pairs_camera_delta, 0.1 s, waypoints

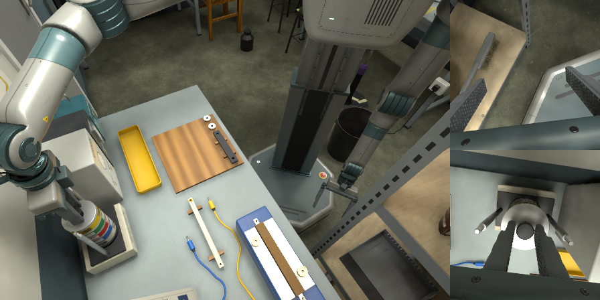R -357 149 619, -4 60 80, -45 -73 52, 31. L 505 296 1258, -22 85 49, -88 -38 27, 128. Base. Camera 1667, -2 -57 -82

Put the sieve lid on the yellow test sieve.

R: position x=+0 y=-1 z=-2 rotation rx=-0.4 ry=-0.6 rz=-0.2 grip=+19 | L: position x=+0 y=+0 z=+0 rotation rx=+0.0 ry=-0.1 rz=+0.0 | base forward=+0 left=+0 turn_left=+0.0
